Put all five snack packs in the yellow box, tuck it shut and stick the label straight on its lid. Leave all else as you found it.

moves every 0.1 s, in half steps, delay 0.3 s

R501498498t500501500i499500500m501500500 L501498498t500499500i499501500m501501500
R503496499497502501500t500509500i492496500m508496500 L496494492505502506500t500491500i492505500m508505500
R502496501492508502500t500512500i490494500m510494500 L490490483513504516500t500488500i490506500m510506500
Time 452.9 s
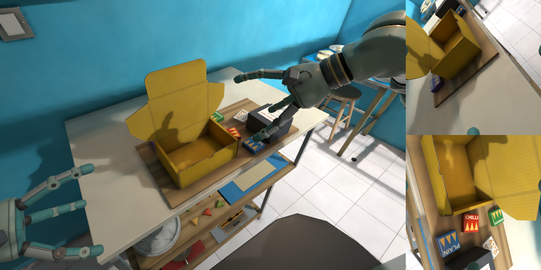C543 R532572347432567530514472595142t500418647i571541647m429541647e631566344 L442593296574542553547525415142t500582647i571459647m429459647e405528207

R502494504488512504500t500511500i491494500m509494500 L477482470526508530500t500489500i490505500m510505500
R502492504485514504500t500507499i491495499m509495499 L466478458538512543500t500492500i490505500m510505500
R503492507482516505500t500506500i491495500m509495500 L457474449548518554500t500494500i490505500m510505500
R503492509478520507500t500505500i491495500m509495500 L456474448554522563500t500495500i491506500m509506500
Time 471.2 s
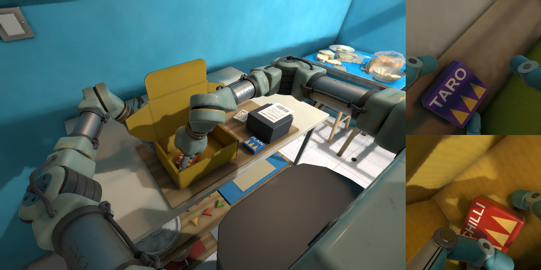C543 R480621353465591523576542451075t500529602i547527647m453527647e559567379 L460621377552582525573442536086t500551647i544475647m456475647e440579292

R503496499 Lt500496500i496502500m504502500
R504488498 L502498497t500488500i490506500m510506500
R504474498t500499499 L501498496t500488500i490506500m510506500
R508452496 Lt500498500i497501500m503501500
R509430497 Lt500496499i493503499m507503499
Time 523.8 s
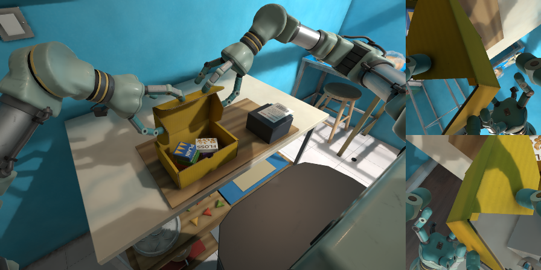C543 R504575372433568470556520420100t500442646i549530647m450529647e610559388 L475575352552568552445480581099t500558646i549470647m450471647e422565261

R510522471537498503500i500499500 L523522480515504532500
R510524475532498503500 L521524483513502531500i500502500
R509526477529498500500 L518526484511502527500
R506526480526498501500i499498500 L516524487510500524500
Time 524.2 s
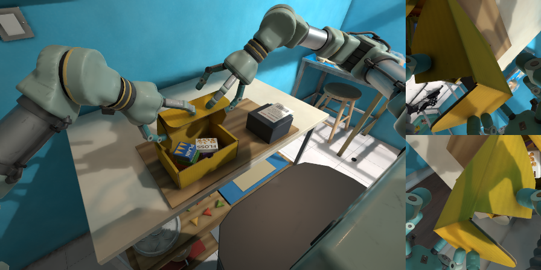C543 R506579367433573485559539429100t500442646i550530647m449529647e611557387 L479579348538573557454461580099t500558646i550470647m450471646e421562260

R505524482522500500500 L515522488508500520500
R505518486517500500500 L511518491506500516500m501499500
R503512488513500499500m501501500 L510514492504500512500
R502506494i499499500
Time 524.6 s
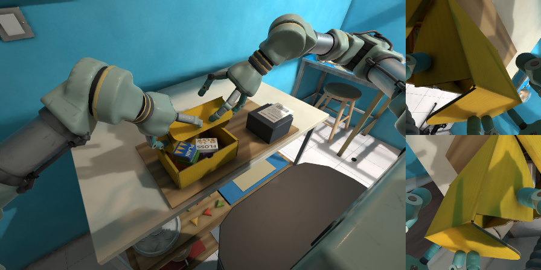C543 R507584363433574497559551438100t500442646i551529647m449529647e611556387 L482584346526574562462449577100t500558646i550471647m449471646e421562261

R501502496504500501500
hold
hold
Ri498499500
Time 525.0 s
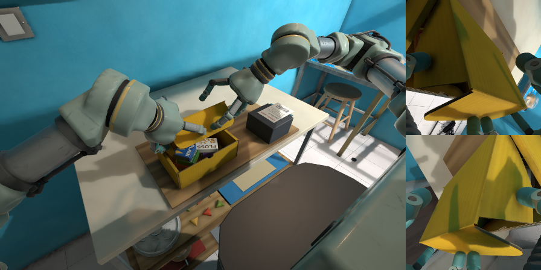C543 R508586362433575502560555441101t500442646i551529646m450529646e610556388 L483586345521575563466445576100t500558646i551471647m449471646e422561261

Lm501500501
R500502500495498494500 L500502500494502498500i498500500
R501508503488496485500 L497506501483504496500
R500514507481494475500m501500500 L494514501470506491500
R500520510475492466500 L492520502457508488500
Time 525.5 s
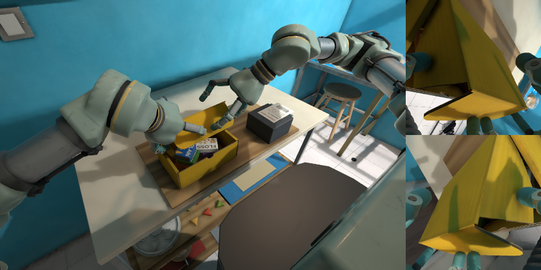C543 R508586362433574502559555441101t500442646i551529646m450530646e610556388 L483586345521575563466445576100t500558646i551471647m449471647e422561262

R502522511469490460500i498499500 L489522502451510486500
R502522511469490457500i498500501m503499501 L486524503450512485500i499500500m503501500
R502522511474488460500i500501500 L489522502455512488500i501500500
R499520509479486467500i501501500m504498501 L491522503461514493500m504501499
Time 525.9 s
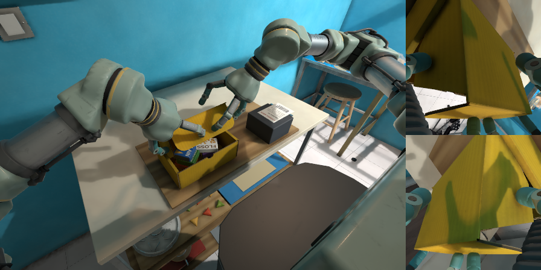C543 R508590363446584491569538438101t500442646i550528646m448530646e605554388 L482589345528584547467462586100t500558646i550471647m448470647e423559266

R497518508488484475500 L493518503471514497500
R497516505494484481500 L495516504480516501500m504501500
R497516505502486487500m504498500 L497514505489514505500m504501500
R498516503504488491500m505498500 L498514503494512508500
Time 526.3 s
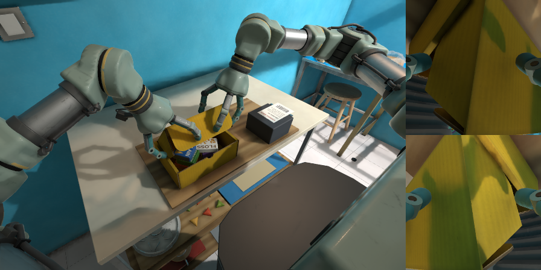C543 R509594365467591473579511440101t500442646i550529646m448530647e596551388 L480594345536591521472489595100t500558646i550471647m449470646e426556274

R500516500508492496500 L499516502499508509500
R501516498511494498500 L501516498502506511500m503502501
R505518496515498503500 L503516495507502512500
R506518495517500504500m504498500 L505516493510500514500t500499501
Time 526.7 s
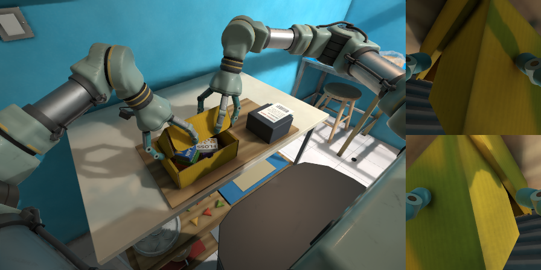C543 R508597366477593470585504447101t500442646i550529646m449529647e591550388 L479597345536593511480496598100t500558646i550471647m450470646e428555277

R507518493517504507500 L503516492513496513500
R506516492517504507500 L506518492513496513500
R507518493516504508500t500502501 L504518491514496512500
R507516493516504508500 L507516490514496512500
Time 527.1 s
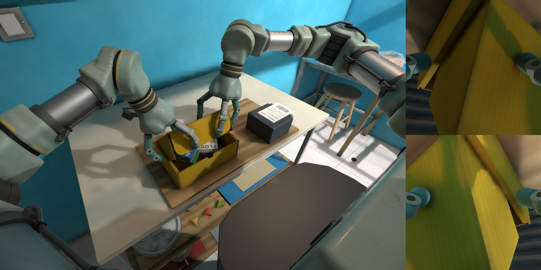C543 R509600365476594478585510449101t500441646i550529646m450529647e592550388 L479599345529595515482490598100t500559647i550471647m450471647e427555276

R508516491516504508500t500503501 L505516489512496511500
R510514490513504509500 L507514490510496510500t500497500
R510512490508502506500t500504500m502497500 L505512489508498506500m502502500
R510510490t500505500 L508510488t500496500
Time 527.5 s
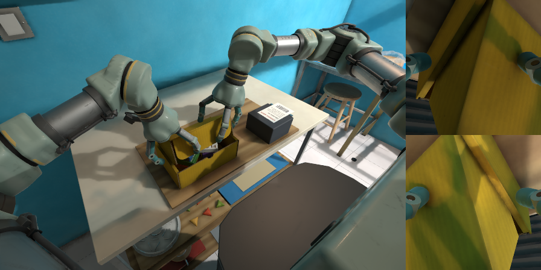C543 R509602365470595488583519449101t500440647i550529646m451529647e595552388 L480602344522595524481480596100t500560647i550471647m450471647e426557274

R507508490498500499500t500506500 L508508488500500500500t500495500
R508506488495500497500t500508500 L508506488495500497500t500493500m501502500
R508506488492500494500m501498500 L508504488492500494500
R509504487490500493500t500509500 L508504488488502492500t500492500
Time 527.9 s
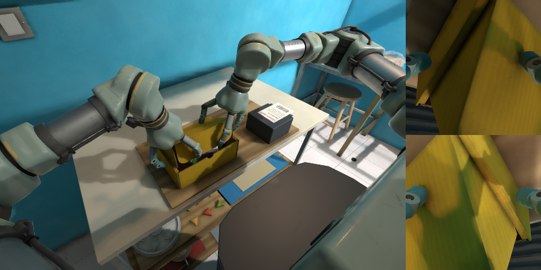C543 R510604364467594493582525449102t500438647i550529646m451529647e597553388 L481604343518594529481474595101t500562646i550471647m451471647e425558273

R509504487490498490500t500510500 L508504488487502494500t500491501m500502500
R508504488490498490500 L508504488488502492500
R507504490487498491500t500510500m500498500 L507504490488502492500t500491501
R507506490487498491500t500510501 L507504490487502491500t500490500
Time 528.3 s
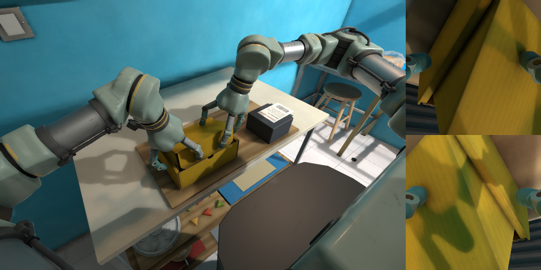C543 R511605362469595490583521448101t500439646i550529646m451529647e596553388 L481605342521595525481479596101t500561646i550471647m451471647e426558273

R507506490487498491500t500511501m501497500 L507506490486502493500
R507506490490498490500 L507506490486502493500t500489500m501503500
R507506490490498490500m501496500 L506506492488502492500
R507506493490498490500t500509500 L505506493488502492500t500491500
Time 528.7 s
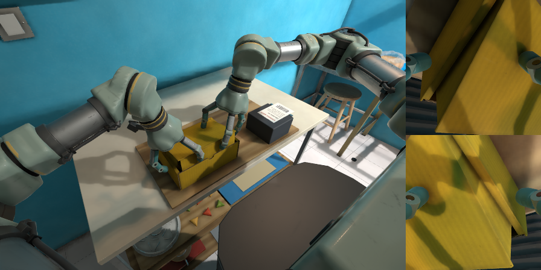C543 R512605361473595483584515448102t500440646i550529646m450530646e595554388 L482605341525595519481485597101t500560646i550471647m450470647e426559274

R505504493490498493500m500501500 L503502495492502494500t500496500m500499500
R503498495t500502500 L503496495493502495500t500498500
R505484496495500497500t500501500m499502500 L501482496t500500501
R506466499t500499500 L497466493t500502500m499499500
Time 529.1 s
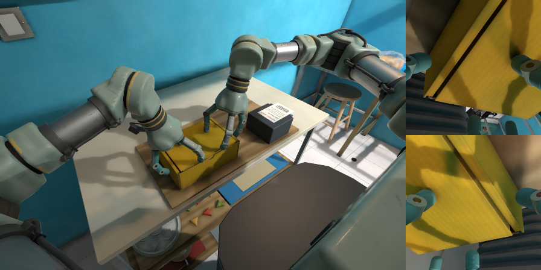C543 R513606360478595478586508449095t500448647i550529646m450527646e594554388 L483606340529595513482492598094t500552646i550471647m450473647e426560275

R508446503t500496500 L493446493t500505500
R511434505t500494500 L491434489t500506500
R513434506t500495500 L490434490
R513442506 L491442492
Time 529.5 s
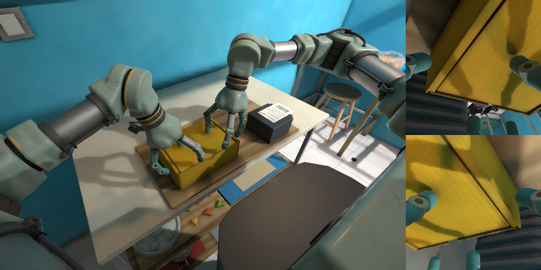C543 R513604360480595475586505449095t500448647i550529646m450528647e594552388 L483603339531595511483495598095t500553647i550471647m450472647e426557274

R508464503 L495464494
R504482501
L501494498
hold
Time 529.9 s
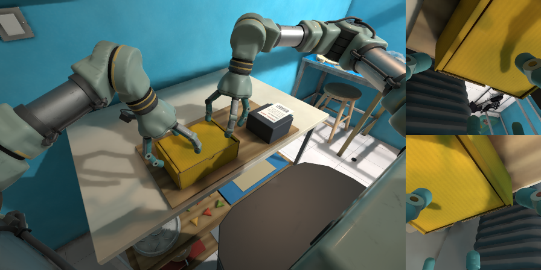C543 R515593361480595475586505449099t500443647i550529646m450529647e596546387 L481593337531595511483494598099t500558647i550471647m450471647e426551273

hold
R512496503500494507500t500505500i496498500m504498500 L501496498503502502500t500495500i496502500m503502500
R525494512500486514500t500513500i489494500m511494500 L498496499506506502500t500487500i490506500m510506500
R550492527500478522500i489494500 L496496499511510502500i490506500m510506500
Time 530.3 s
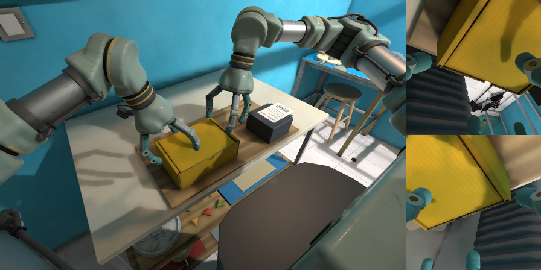C543 R515592361480595475586505449099t500443647i550529646m450529647e596546387 L481592337531595511483495598099t500558647i550471647m450471647e426550273

R570494540498470528500i490494500m511494500 L494494501515512503500i490506500m510506500
R590496552499466533500t500509500i490494500m511494500 L493494500518514505500t500491500i490506500m511506500
R605498562500464536500t500512500i490494500m510494500 L490494500521516505500t500488500i489506500m511506500
R614498568503466538500t500512500i490494500m510494500 L487494501523518506500t500488500i489506500m511506500
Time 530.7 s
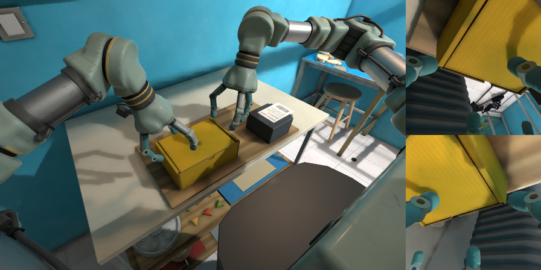C543 R520591364474593473589512456077t500454647i540524646m459523647e607549387 L480592338530594513486491599078t500546647i541476647m459476647e425551271

R616500572503466538500t500513500i490494500m511494500 L483494503524520507500t500487500i489506500m511506500
R615500573506466541500t500512500i490494500m511494500 L482492502526522508500t500487500i489506500m511506500
R614502575508464542500t500504499i496497499m504498499 L479492503528522509500t500487500i489506500m511506500
R612504577510464543500t500512495i485491494m515491494 L479492503528522509500t500487500i489506500m511506500
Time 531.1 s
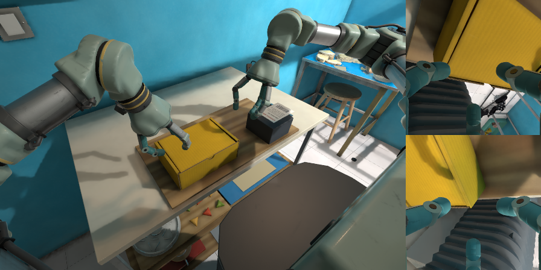C543 R538591375461586466591532475050t500467647i529517647m471516647e632555382 L478591338529593522496478597050t500533647i529484647m471484647e423552267

R610508577510466543500t500503499i498499499m502499499 L479494503527520511500t500493500i493504500m507504500
R608518576511468541500t500511497i488493495m512493495 L482494502527520511500t500495499i495503499m506503499
R605526576512470542500t500497502i503502503m496502503 L482494502525520512500t500496498i496503498m505503498
R603536573513472541500t500504499i494496498m506496498 L482494502525518512500t500491496i491506495m510506495
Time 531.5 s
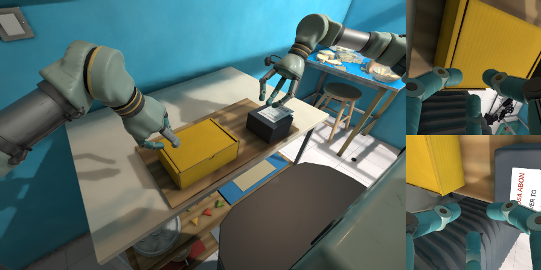C543 R557592388448576460584555495022t500480644i516509644m484509644e648558374 L474590340528590533511463592019t500516647i516491647m484491647e422553261

R600542570515474542500t500494502i506503503m494504503 L484494502524518511500t500498499i498501499m502502499
R588546560513476541500t500496502m495503502 L487494501520514509500t500496498i494503497m505503497
R570548550515480539500 L491494499516512508500t500504502i503498502m496498502
R548542533514482533500 L491496499514510507500
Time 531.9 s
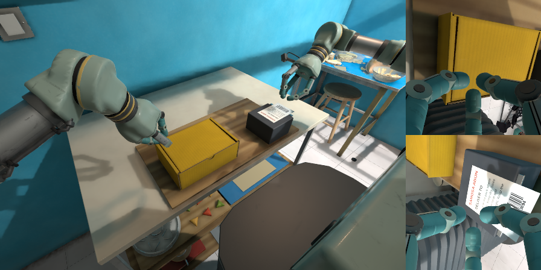C543 R575596402438564455567574512016t500483645i513507644m487507644e653562371 L471589341525586544524451584002t500509645i509495644m492495644e420555256

R530534520512486528500 L494496498513508506500i503498503
R514518507
R504506501504496508500 L498498496503502502500
Lm500500501
